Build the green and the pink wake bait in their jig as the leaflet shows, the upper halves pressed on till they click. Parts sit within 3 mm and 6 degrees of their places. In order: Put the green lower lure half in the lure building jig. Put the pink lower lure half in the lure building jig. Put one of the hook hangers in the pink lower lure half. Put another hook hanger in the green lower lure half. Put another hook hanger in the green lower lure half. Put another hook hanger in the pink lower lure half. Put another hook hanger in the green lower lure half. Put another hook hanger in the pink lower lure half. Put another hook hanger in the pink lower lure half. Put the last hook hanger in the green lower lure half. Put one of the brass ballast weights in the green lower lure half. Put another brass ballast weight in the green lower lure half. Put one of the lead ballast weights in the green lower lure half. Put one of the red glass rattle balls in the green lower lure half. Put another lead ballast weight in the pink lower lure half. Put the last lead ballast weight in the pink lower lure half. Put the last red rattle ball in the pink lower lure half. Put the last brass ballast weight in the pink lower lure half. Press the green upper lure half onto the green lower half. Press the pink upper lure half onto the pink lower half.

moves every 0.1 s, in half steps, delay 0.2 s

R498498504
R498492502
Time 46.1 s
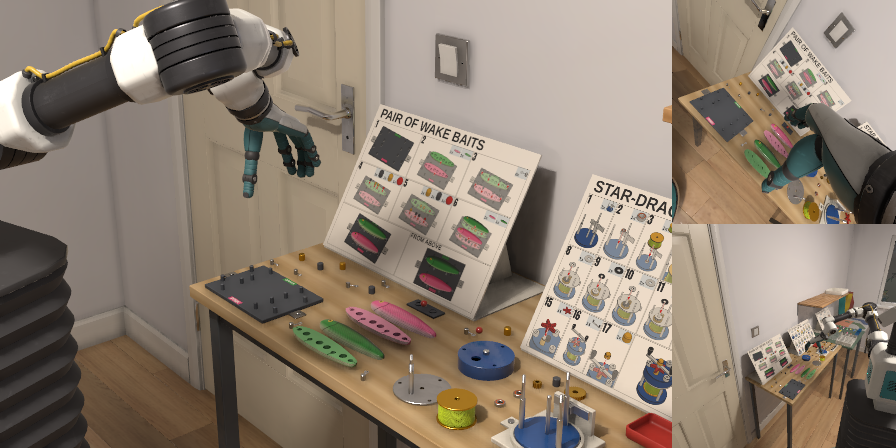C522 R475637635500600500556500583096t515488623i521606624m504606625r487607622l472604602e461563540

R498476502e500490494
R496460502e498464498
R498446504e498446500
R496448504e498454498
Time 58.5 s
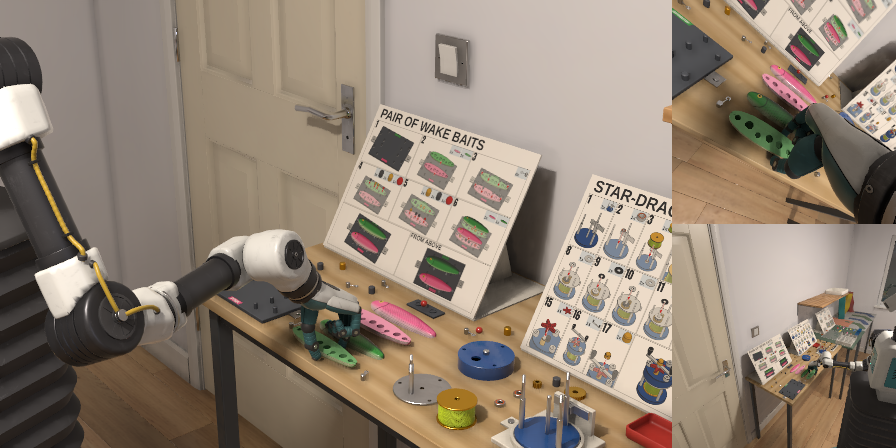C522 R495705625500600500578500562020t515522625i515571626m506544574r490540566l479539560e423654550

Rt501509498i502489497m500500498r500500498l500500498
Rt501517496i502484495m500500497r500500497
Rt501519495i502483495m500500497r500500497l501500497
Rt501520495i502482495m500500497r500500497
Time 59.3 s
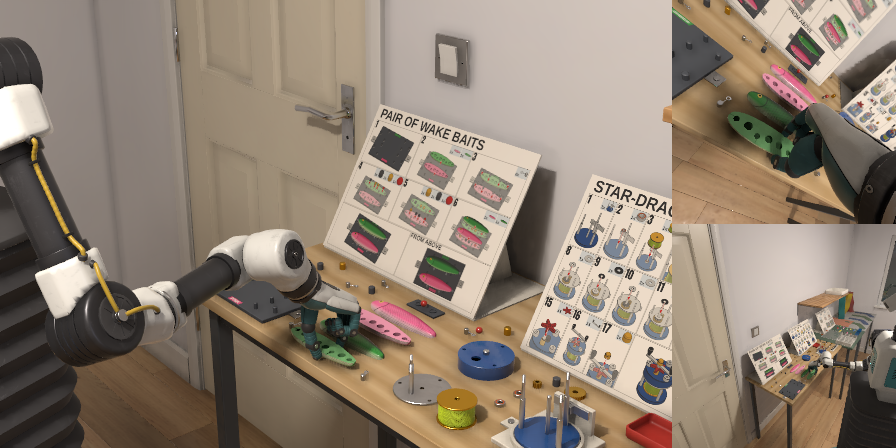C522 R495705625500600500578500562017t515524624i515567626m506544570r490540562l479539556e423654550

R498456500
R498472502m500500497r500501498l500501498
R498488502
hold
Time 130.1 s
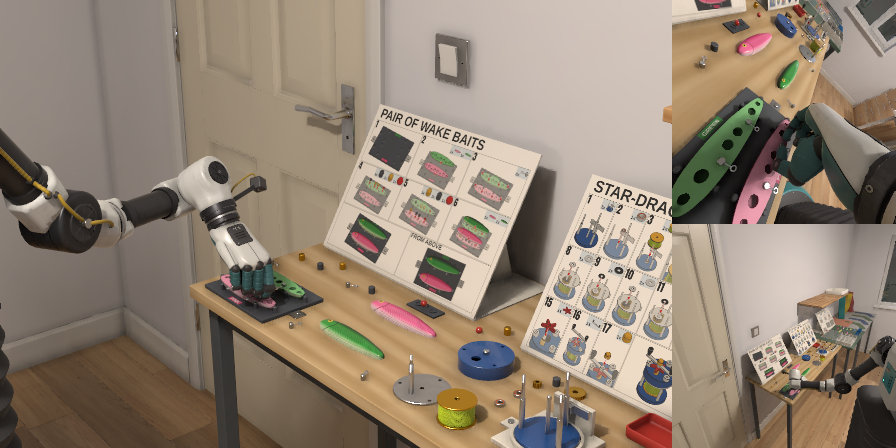C522 R462704668500600500566500425003t518533607i518559608m507544569r490541561l478540555e393648625

R498492500m499500502r500500502
R498484500m500500502r500500502
R507480488m500501502l500500501
R520484469500498500500r500499501
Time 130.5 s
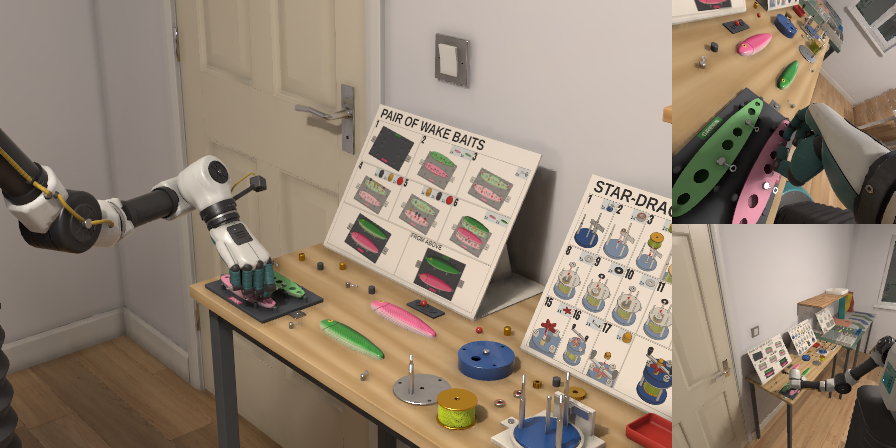C522 R461703668500600500566500425004t518533606i518561608m506543573r490541564l478540558e393648625

R535488452r500499501l501499501
R548492441500498500500
R552496433500496500500r500500501
R552500433l500499501
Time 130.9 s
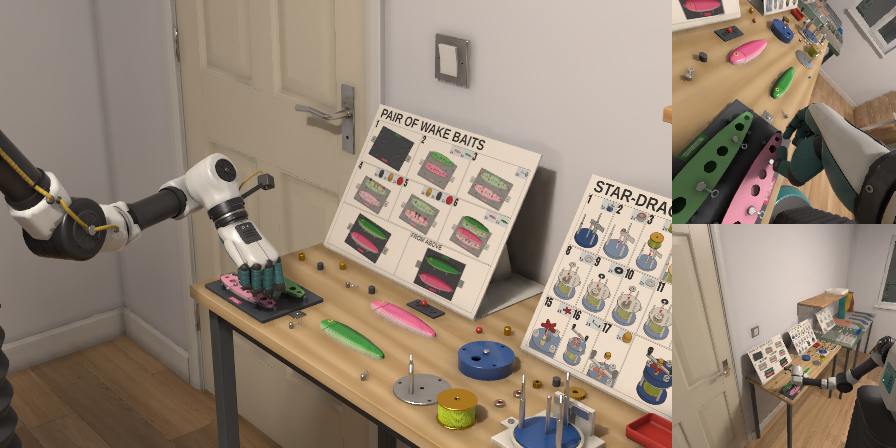C522 R467701661500600500567500426005t518533606i518561608m506544574r490540565l478540559e396649620

R542508444
R526518466500498500500
R511520483
hold
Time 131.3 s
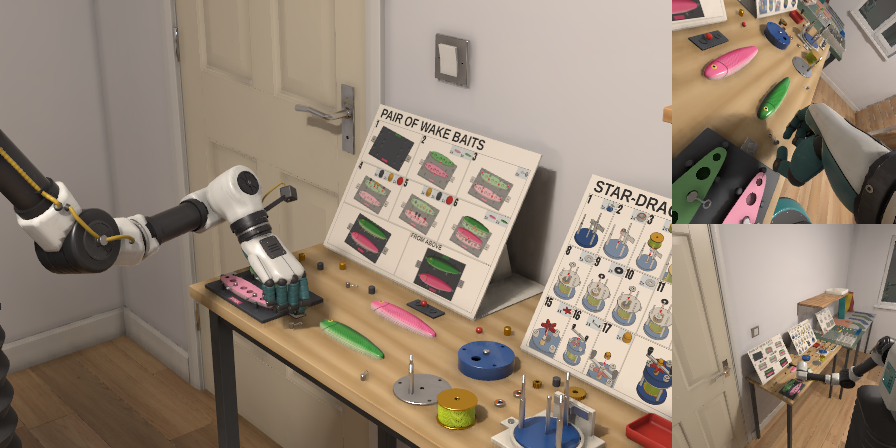C522 R477703649499600500568500427005t518533606i518561608m506544574r490540566l478539560e403651610

R498500498500500498500
R498496500
hold
R498498500
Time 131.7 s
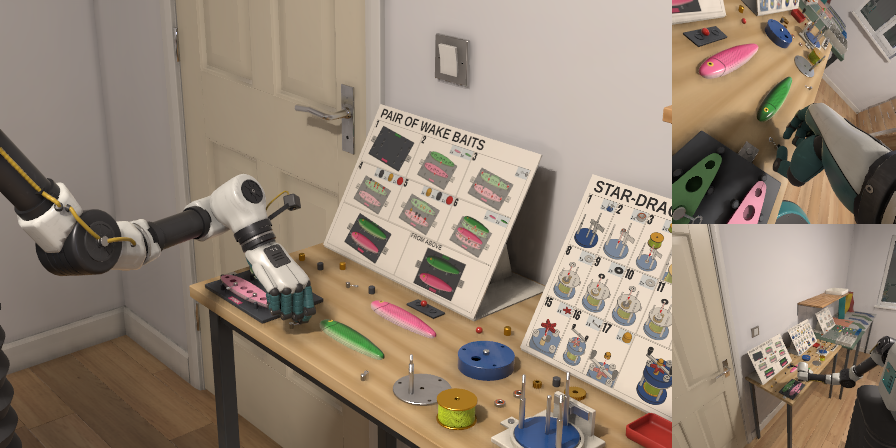C522 R479705647500600500569500428005t518533606i518561608m506544574r490540566l478539560e404651609

R498504502500498500500
R498510502
R498510500
R498508500
R498504500
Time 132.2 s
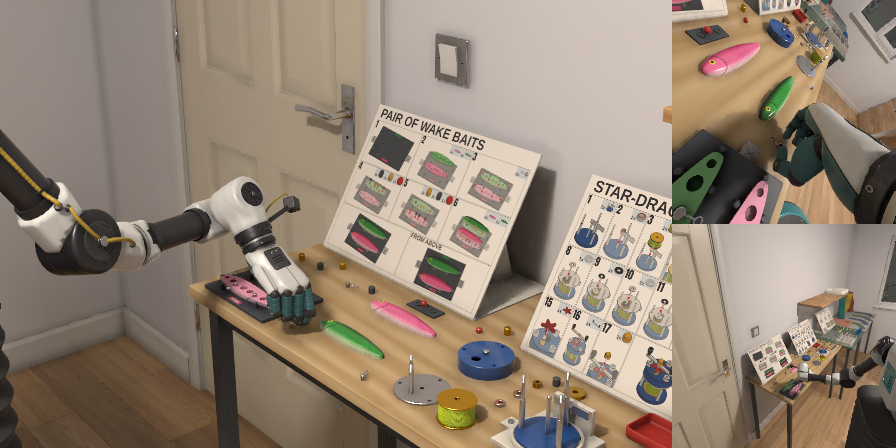C522 R479707648500600500570500428005t518533606i518561608m506544574r490540566l478539560e404651609

R498502500
hold
hold
hold
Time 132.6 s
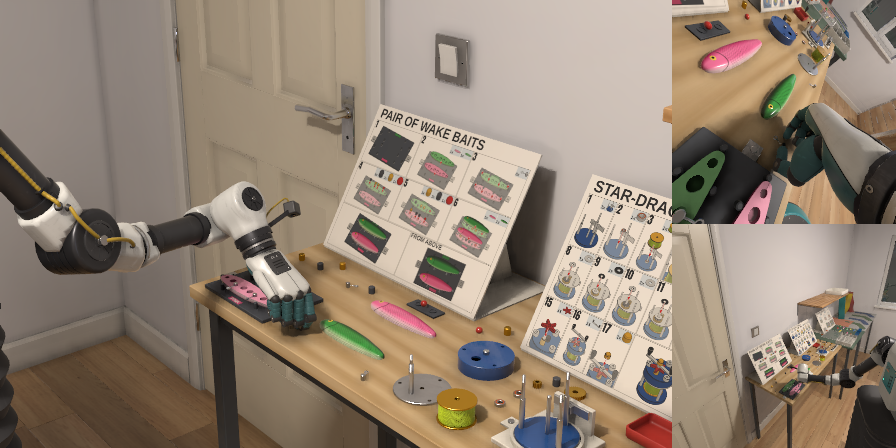C522 R479709648500600500570500428005t518533606i518561608m506544574r490540566l478539560e403651610

Rt500505500i501495500
hold
Ri501495500
Ri500495500
Rt500497499i500499499
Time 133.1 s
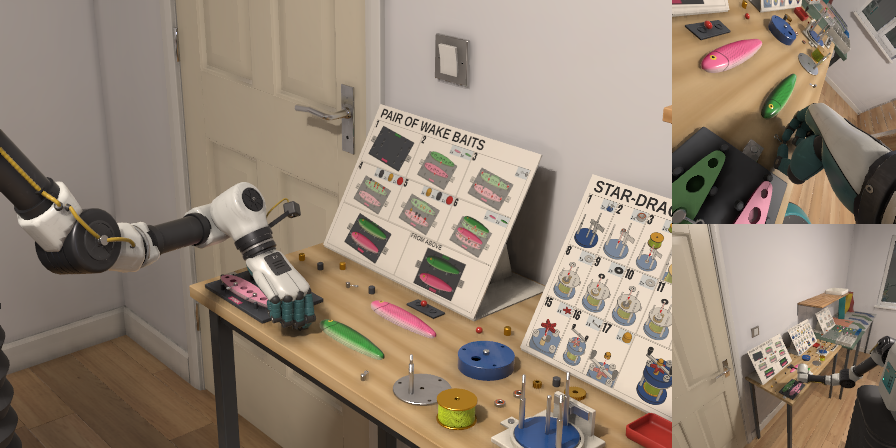C522 R479709648500600500570500428000t518537606i519557608m506544574r490540566l478539560e403651610

Rt500499499i500498498m500500498r500500498l501501498
Rm500500497r500500497
Rt500502499i500498499m500500497l501500497
Rm500500497r500500497l500500498
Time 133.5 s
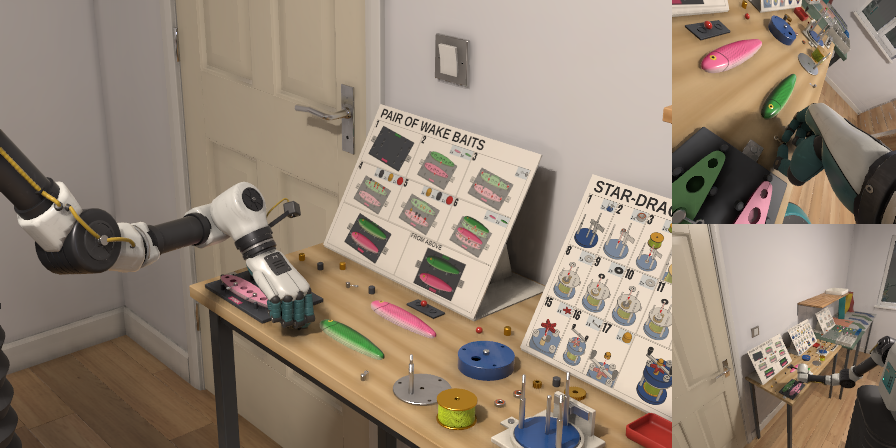C522 R479709648500600500570500428000t518535606i519555607m506544573r490540565l479539559e403651610

Rt500501500m500500497l500500498
R498492500t500501500i500498500r500501498l500501498
R498484500
R496474500500492500500t500502500m500500499
